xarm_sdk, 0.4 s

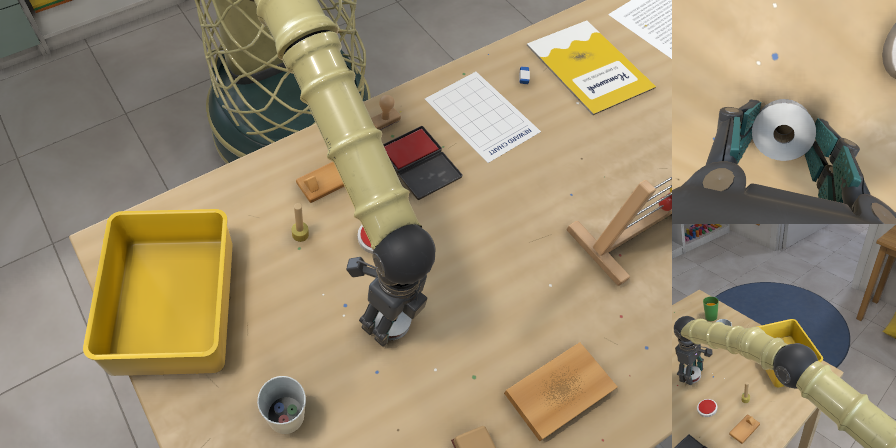R 1033 -321 751, -1 0 -100, -26 97 0, 68. Camera 1338 -617 1743, -44 27 -86, 51 86 0
arm.set_servo_cartesian([1033.0, -321.2, 750.9, 179.9, -0.3, -164.8])
arm.set_gripper_position(518)

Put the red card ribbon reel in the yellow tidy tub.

arm.set_servo_cartesian([1025.8, -330.8, 804.7, 179.8, -0.3, -162.4])
arm.set_gripper_position(437)
